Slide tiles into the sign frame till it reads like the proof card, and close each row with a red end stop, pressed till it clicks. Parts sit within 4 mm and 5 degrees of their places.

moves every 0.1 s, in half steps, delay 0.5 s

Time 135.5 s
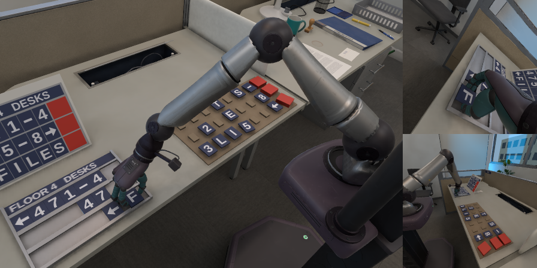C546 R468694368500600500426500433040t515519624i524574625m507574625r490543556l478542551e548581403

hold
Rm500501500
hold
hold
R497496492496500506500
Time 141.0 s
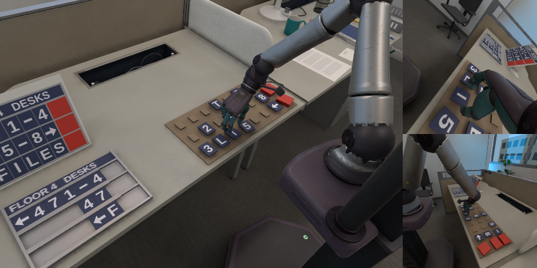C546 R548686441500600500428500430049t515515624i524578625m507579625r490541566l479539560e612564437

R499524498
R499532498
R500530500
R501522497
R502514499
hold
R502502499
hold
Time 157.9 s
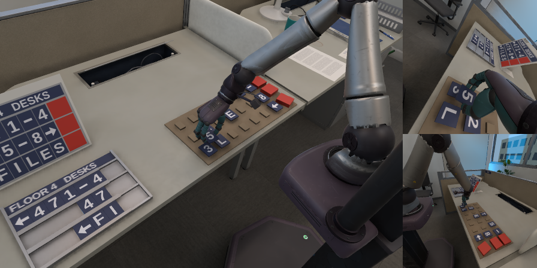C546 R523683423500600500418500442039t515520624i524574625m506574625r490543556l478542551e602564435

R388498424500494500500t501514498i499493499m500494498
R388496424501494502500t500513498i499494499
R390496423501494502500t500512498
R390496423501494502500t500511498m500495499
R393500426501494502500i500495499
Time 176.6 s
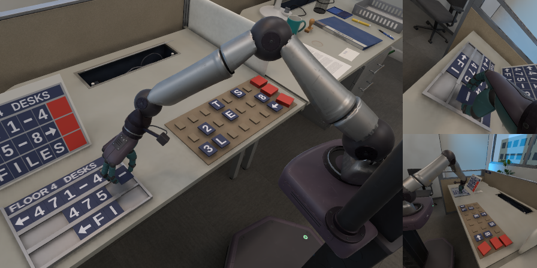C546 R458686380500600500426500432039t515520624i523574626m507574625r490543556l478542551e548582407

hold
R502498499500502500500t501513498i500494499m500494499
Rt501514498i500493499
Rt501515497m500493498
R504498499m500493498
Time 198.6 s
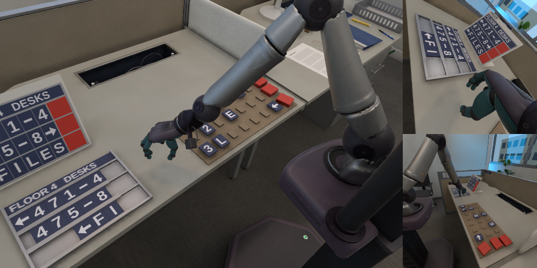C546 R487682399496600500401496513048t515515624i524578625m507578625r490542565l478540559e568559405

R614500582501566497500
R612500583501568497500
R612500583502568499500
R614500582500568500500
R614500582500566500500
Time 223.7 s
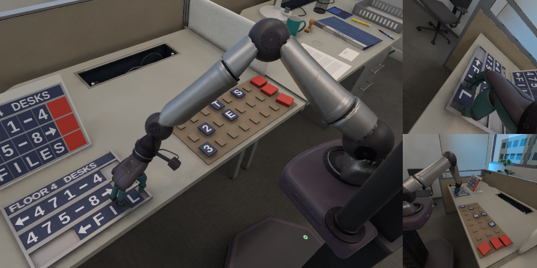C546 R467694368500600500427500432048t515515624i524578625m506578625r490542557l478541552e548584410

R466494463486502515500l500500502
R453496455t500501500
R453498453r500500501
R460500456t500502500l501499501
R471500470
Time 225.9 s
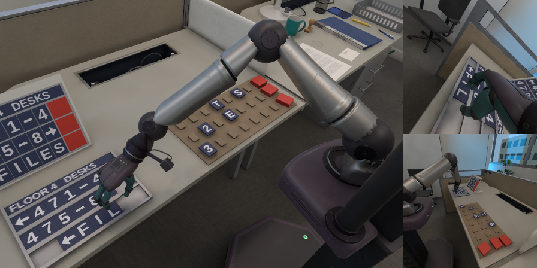C546 R460685362491599492426488433046t515516624i524578625m506578625r490541565l479539559e550584412

R594498605506502494500
R594498604506502494500
R594500604
R592500604
R592500606e583494540
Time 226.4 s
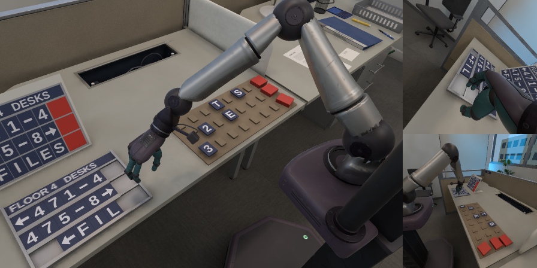C546 R478681383496600496426494433047t515516624i524578625m506578625r490540566l479539559e564575423

R594498605499500498500
R594498605
R594498605
R592500606
R592500606
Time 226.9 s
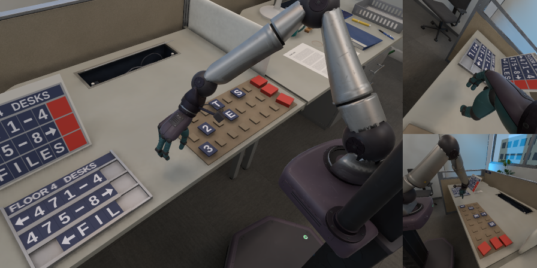C546 R497682406499600500425499434047t515516624i524578625m506578625r490540566l479539559e582571433

R592500606500502500500
R594498605
R594500604
R591500600
R584502594
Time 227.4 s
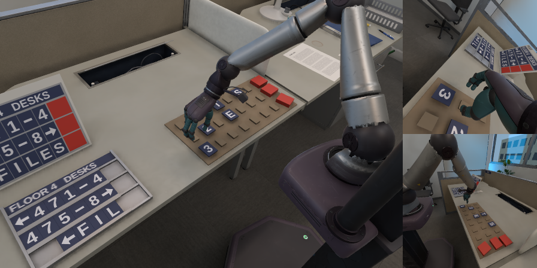C546 R517682428500600500425500434047t515516624i524578625m506578625r490540566l479539559e600570440

R571504580
R557508563
R540512544
R527516529
R513518515
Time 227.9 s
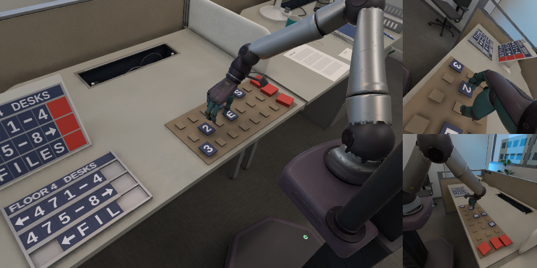C546 R536682451499600500424499435047t515516624i524578625m506578625r490540566l479539559e616572444

R506518504
R502512499
hold
hold
hold
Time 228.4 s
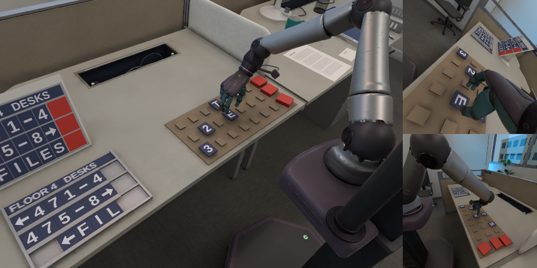C546 R548684464499600500424499434047t515516624i524578625m506578625r490540566l479539559e622576447

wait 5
R499512498500502500500
R497524499
R497532499
R499528498
R501522497
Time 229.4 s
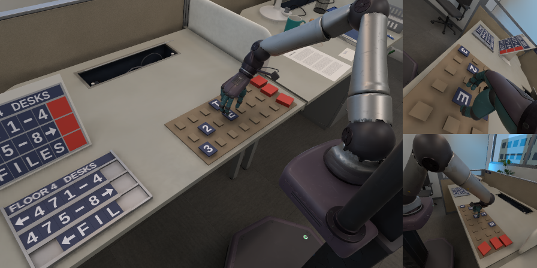C546 R548686465500600500424500434047t515516624i524578625m506578625r490540566l479539559e622578448

R502514499
hold
hold
hold
Rt500505500i500495500m500495500
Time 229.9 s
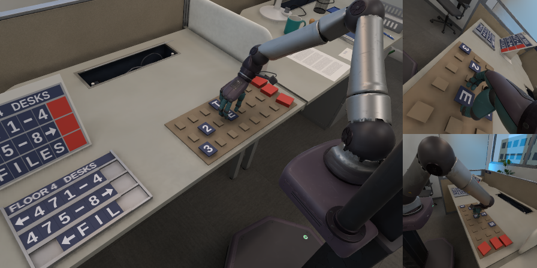C546 R548691465500600499424499435047t515516624i524578625m506578625r490540566l479539559e622581450

R499500498
hold
Rt500510499i499496500m500496499r500500499
Rt502523495i498491498m500491497r500500497l500500498
Rt503532491i498486497m499486495l501500497
Rt502527492i499488497m499488496r500500497
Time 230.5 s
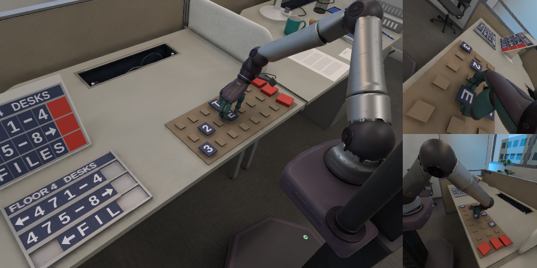C546 R548693465500600500424500435043t515517624i524576625m506576625r490540566l479539559e621582450

Rt502525493i499487497m500487496r500500497l501501498
R501496497t501521495i499489498m500489497l500500498
R501488497t501518496i499490499m500490498r500500497l500500498
R499474496t500516497i499492499m500492498r500500497l500500498e494478487
R487462481t500513497i500493499m500493498l500501498e489468480
R471454463t500510498i500494499m500494498r500501497l500501498e482462477
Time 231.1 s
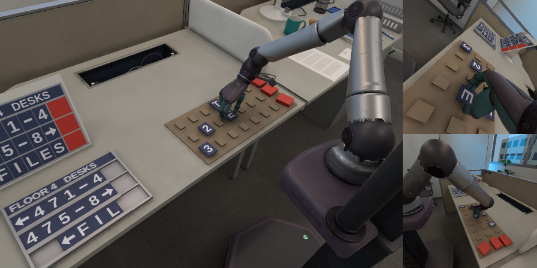C546 R548693465500600500424500435038t515521624i524574625m506574625r490540563l479539556e621582450

R450458439t500508499i500495499m500495499l500501498
R435466420
R424478405500498500500t501512498m500494499r499501499l500501499
R420488398t501514497i499495499
R416494395r499501499
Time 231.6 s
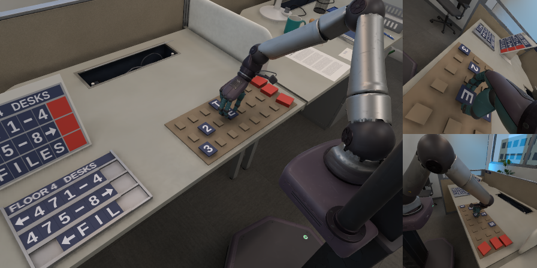C546 R547689463500600500424499435039t515520624i524574626m506574625r490540559l479540553e621579449

R414498394t501513498r500501499
R414498394t501513498i500493499m499493498
R414498396t501514498m499492498
R416498395
R416498395501498502500m500493498
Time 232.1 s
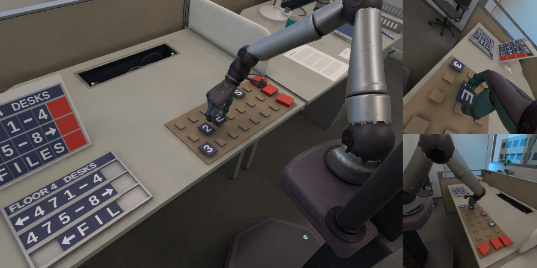C546 R532683446500600500424500435039t515520624i524574625m507574626r490542557l478542551e613573444

R416498395t501513498i499494499
R416498395t501512498i499495499m500494498
R416498395t501511498
R416498395m500495498
R416498395
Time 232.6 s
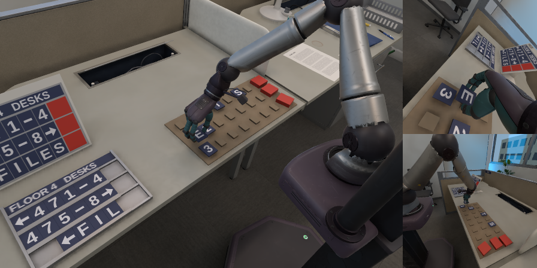C546 R514683424500600500424500435039t515520624i524574625m506574626r490543556l478542551e598571440

R416498395500498500500t501512498m500494498
R416498395t501514497i499494499m500493498e413506428
R416496395t502515497i499493499
R420498398
R424500405t501515497m499492498
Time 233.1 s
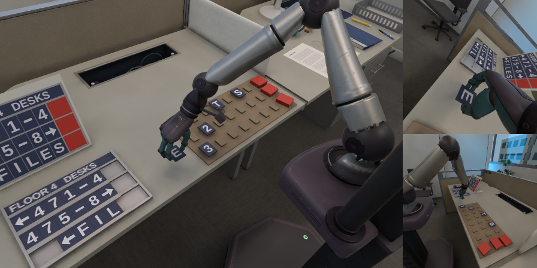C546 R495683401500600500425500434040t515519624i524574625m506574625r490543556l478542551e580571433

R437506420
R449512435
R466522455
R478528472
R491528486
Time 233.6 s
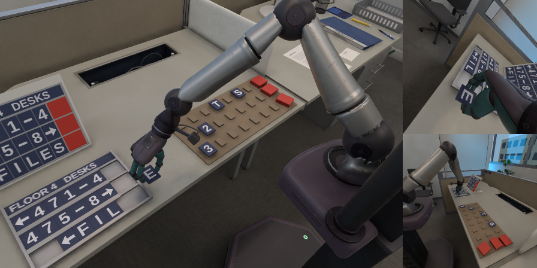C546 R477683380501600500426500433039t516520624i524574625m507574625r490543556l478542551e562573418

R498522494
hold
R501504497
hold
hold
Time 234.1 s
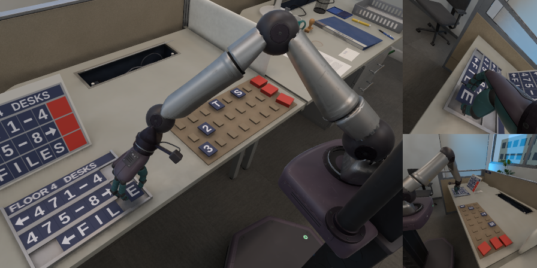C546 R468687368501600500426500433039t515520624i523574625m506574625r490543556l478542551e551578408

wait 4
R504498501
hold
Rt499515497
hold
hold
R506508498500498500500
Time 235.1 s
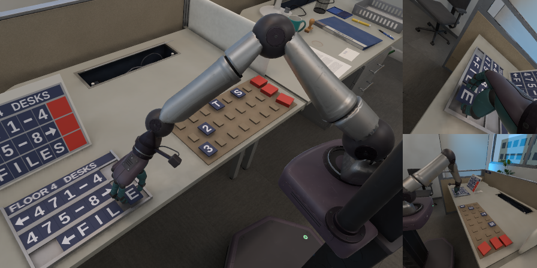C546 R467690368500600500426500433039t515520624i523574625m506574625r490543556l478542551e550580408

R507518496500496500500
R507524496
R504520499
R503512501
R501504502
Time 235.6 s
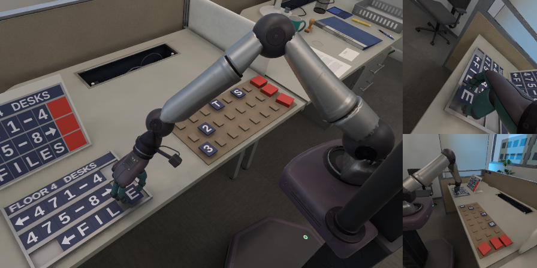C546 R468690368500600500426500433039t514520624i523574625m506574625r490543556l478542551e550580409

R499500504t501514498i500493499m500493499
hold
hold
Rt501513498i500494499m500493498
Rt501511498i500495499m500494498
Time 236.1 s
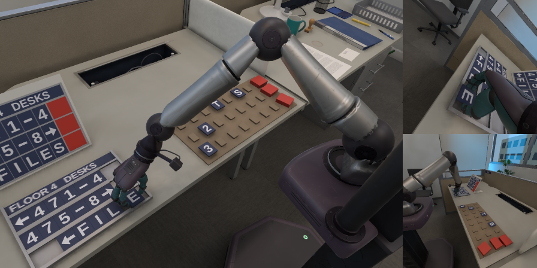C546 R468694367500600500427500432039t514520624i523574625m506574625r490543556l478542551e549583410

Rt501510498m500495498
Rt501509499i499496500m500495499
hold
Rt500505500i500498500m500497500
Rt499500500i501500500m499500500
Rt500498500i501502500m500502500
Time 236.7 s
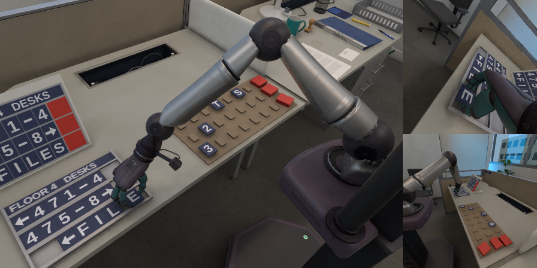C546 R468694368500600500427500432039t515520625i524574625m506574626r490543556l478542551e549584410

Rt500496500i500504500m500505500
R501498497m500504500
Rm500503500
hold
Rm500501500
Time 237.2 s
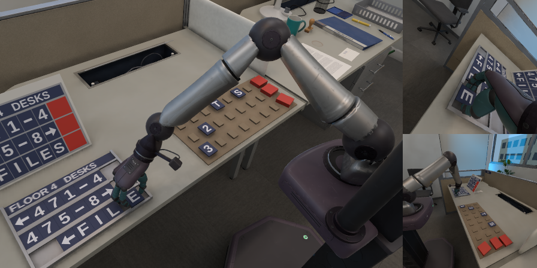C546 R468694368500600500427500432041t515518625i525575626m506575626r490543556l478542551e549584410

hold
Rt500498499
hold
hold
Rt500497500
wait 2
R496496493496500506500
R487496485489502512500
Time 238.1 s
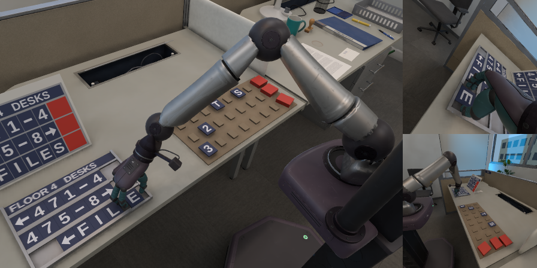C546 R468694368500600500427500432048t515516624i524578626m506579625r490543556l478542551e549584410

R475494475486502515500m500499500r500500501l500500501
R463494464486502515500t500501501r500499502l500499502
R454494456491500511500
R453496453t500502500r500499502
R461498458
R470500468499500503500t500503500
R484498482t500502500
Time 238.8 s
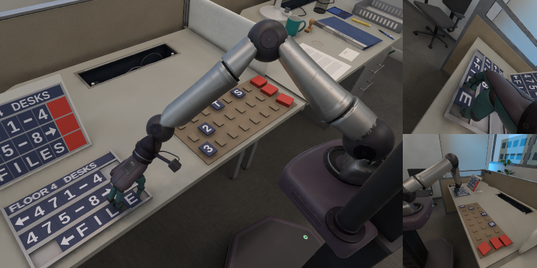C546 R465693365494600494426492433051t515512624i524578626m506579625r490542556l478542552e549586414

hold
Rt501502500
hold
R502500499
hold
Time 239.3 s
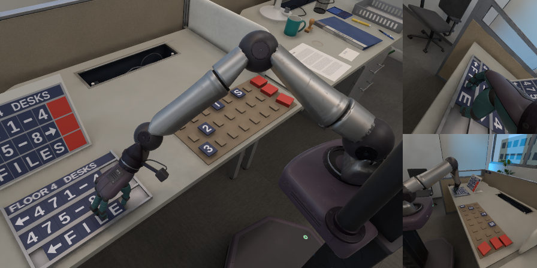C546 R456693357491599491427487433049t515514625i524578626m506578625r490541559l478541553e544592410

R503494501
R507482502t500501499
R515464514
R527446531502500499500t500499500r500500502l500500502
R542442556503500497500r500500503
R557450576i499500500r500500504l501498503
R569466593504500494500l501499504
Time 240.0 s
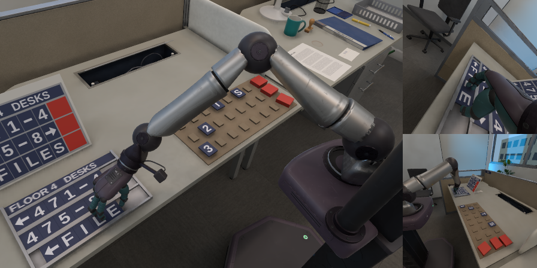C546 R455693356490599491427487433048t515515625i524578626m506578625r490541559l478541553e544592409

R577480605504500494500t500501500r500500502l501499503e565460554
R580490608504500494500r500500502e566466552
R584496611504500494500r500500502l500500502e568474553
R584498611504500494500
R584498611506500494500r500499501
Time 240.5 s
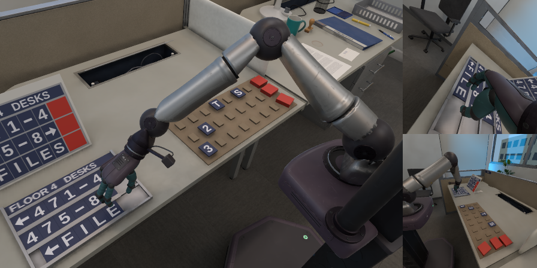C546 R461684364491599492427488433048t515515624i524578626m506578625r490541562l478540555e551583414

R584498611506500494500r500499501
R584500611504500494500
R584500611504500494500
R584498611504500494500
R582498612
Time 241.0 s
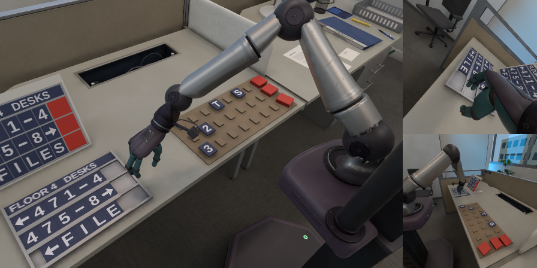C546 R478681387495600496426493433048t515515624i524578626m506578625r490541565l478539559e566576426

R584498611
R584500611
R584500611
R584500613e564506527
R584498613
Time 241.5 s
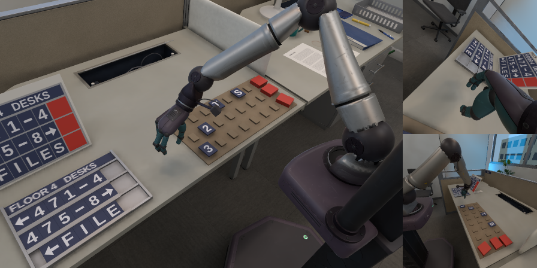C546 R495682411498600499426498433048t515515624i524578626m506578625r490540566l478539560e581573435

R584498613
R584498611
R584500611
R584500611
R584500613
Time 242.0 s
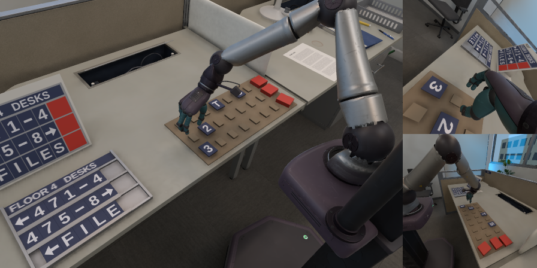C546 R512682435499600500426499433048t515515624i524578626m506578625r490540566l478539560e597574442

R584500613
R584500613
R582498612
R580500608
R579500604
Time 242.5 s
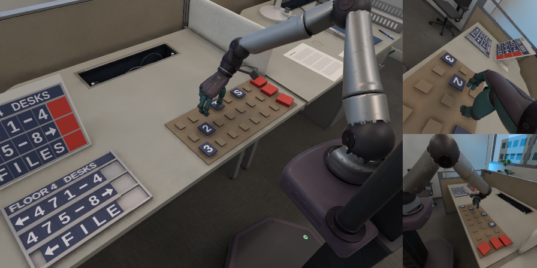C546 R529682459499600500426499433048t515515624i524578626m506578625r490540566l478539560e610577447

R571502592
R558506578
R542510557
R530514539
R518516521
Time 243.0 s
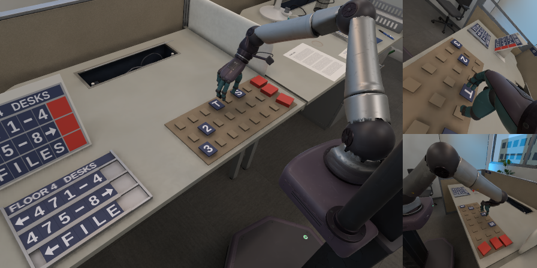C546 R547682483499600500426499433048t515515624i524578626m506578625r490540566l478539560e618584452

R509518508
R503514501
hold
hold
hold
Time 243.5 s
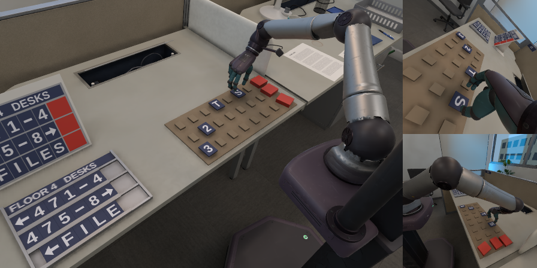C546 R558683499499600500426499433048t515515624i524578626m506578625r490540566l478539560e620592455

hold
hold
R499500498
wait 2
R499512496500502500500
R499524496500504500500
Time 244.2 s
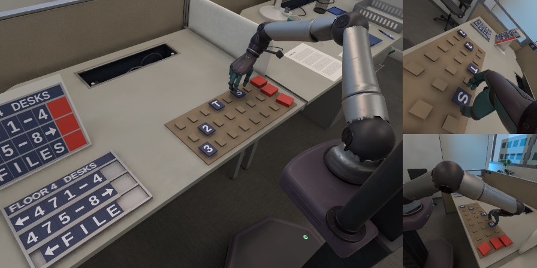C546 R559686500500600500426500433048t515515624i524578626m506578625r490540566l478539560e620594456

R499532496
R499530498
R500522500
R502514499
hold
R501502497
hold
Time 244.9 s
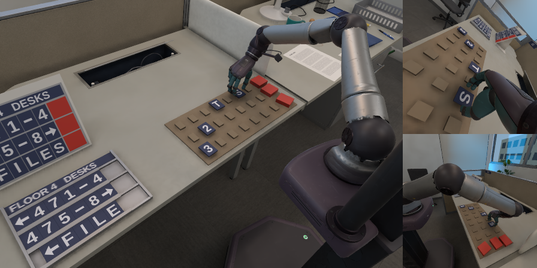C546 R559690500500600500425500434048t515515624i524578626m506578625r490540566l478539560e620596457

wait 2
Rt500505500i500494500m500495500
hold
Rt500505500m500495500
Rt500509499i500496499m500496499r500500499l501500499
Rt501520495i499492498m500492497r500500497l501500497
Rt502526493i499489497m500489496
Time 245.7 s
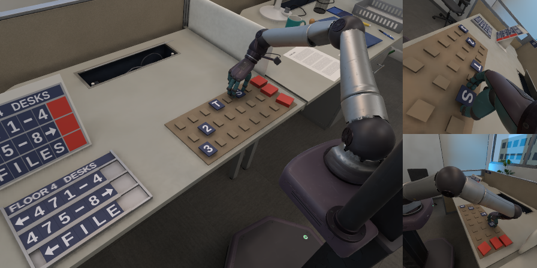C546 R559693500500600500425500434048t515515624i524578626m506578625r490540566l478539560e620598458

Rt502522495i499490498m500490497r500500497
Ri499488498m500489497r500500497l500500498
R502492499t501519496i499489498l500500498
R502480499t501517496i499490498m499490497r500500497l501500498
R494466489t501515497i499492499m499492498r500500497l501501498
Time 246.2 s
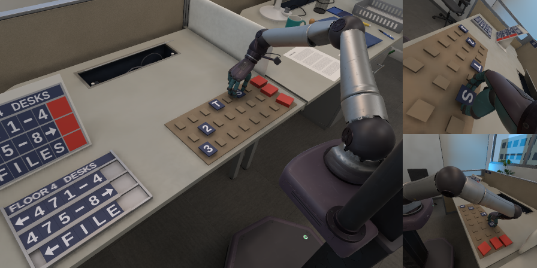C546 R559693500500600500425500434040t515519624i524574625m506574625r490540565l479539559e620598458

R482456470t501514497l500501498
R463456447t501513498i499493499m500493499r500501498l500500498
R447462423r500501498l500500498
R435474406t501512498m500494499l500501498
R428484393i500494499r499501499
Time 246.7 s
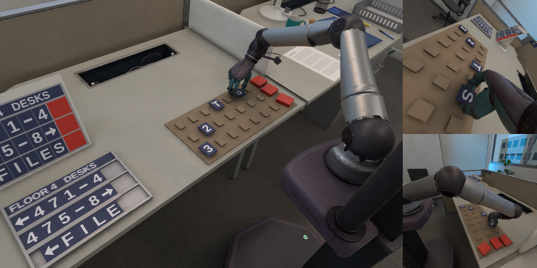C546 R559692500500600500425500434039t515520624i524574625m506574625r490540561l479540555e620597457

R426492388t501511498m500495498r499501499
R424496386i500495499l500501499
R424498386r500502499
R424498386
R424498386t501514498i499493499m500494499
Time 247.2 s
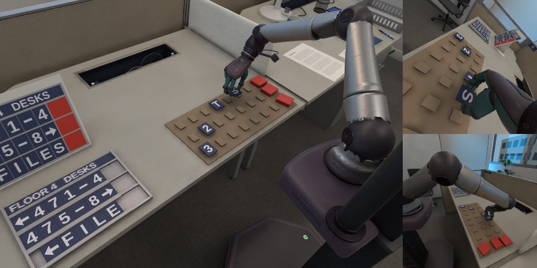C546 R551684489500600500425500434039t515519624i523574625m506574626r491541557l479540552e619587453

R424498386t501515497m500493498
R424498386500498500500i499492499e442478477
R424498386
R424498386
R424498386t501513498i499493499
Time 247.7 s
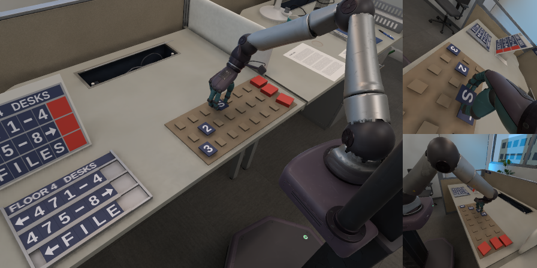C546 R535683466500600500425500434040t515519624i524574625m506574625r490543556l478542551e613579449

R426498388
R425496388t501512498m500494499
R426496386i500494499
R424498386
R424498386t501512498
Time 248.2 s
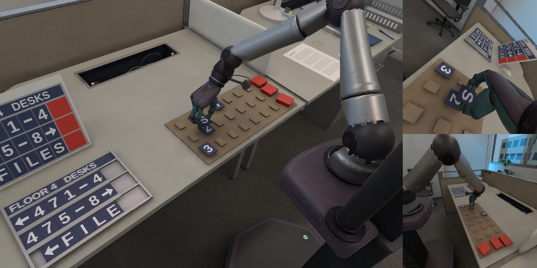C546 R518683442500600500425500433039t515520624i524574626m506574625r490543556l478542551e601574444

R425498388t501511498i499495499m499495498
R425498388
R426498388t501510499
R426498388t500511498i500494499m500495499
R425496388t501514498i500493499m500494499
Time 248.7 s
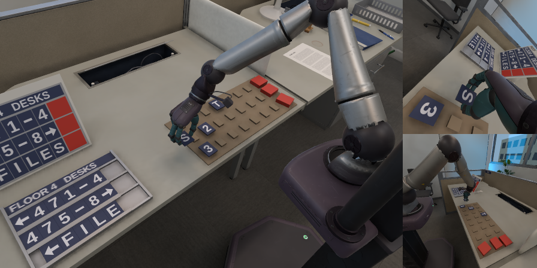C546 R502683418501600500425500433039t515519624i524574626m507574625r490543556l478542551e586573437

R427498389t501515497
R428498393
R439504405t501513498e436514429
R449508422501498502500t500512498e446518440
R463518441t500511498i499494499e456522456
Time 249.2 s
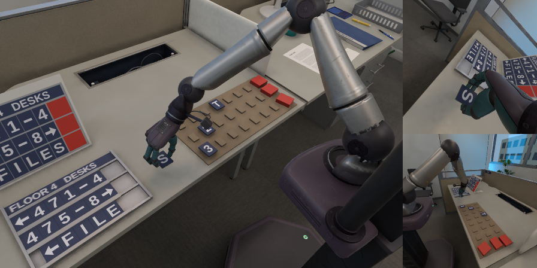C546 R486683394501600500425500433040t516519625i523574626m506574625r490543556l478542551e569573426

R477526461m500494499e466526473
R488530477t501510498m500495499
R494526489
R499516496
Rt501511498m500494498
